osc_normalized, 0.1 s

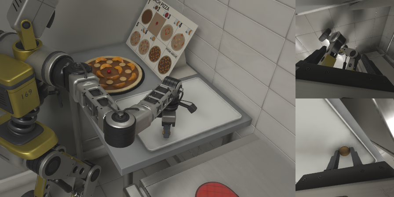R 203 -498 879, -1 0 -100, -87 -50 1, 34. L 212 164 682, -6 -23 -97, 59 -79 16, 110. Base. Camera -603 -869 1722, 68 39 -62, 52 -85 4

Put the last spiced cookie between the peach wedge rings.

[0.000, 0.000, 0.000, 0.000, 0.000, 0.000, 0.41, 0.000, 0.000, 0.000, 0.000, 0.000, 0.000, -1.00, 0.000, 0.000, 0.000]
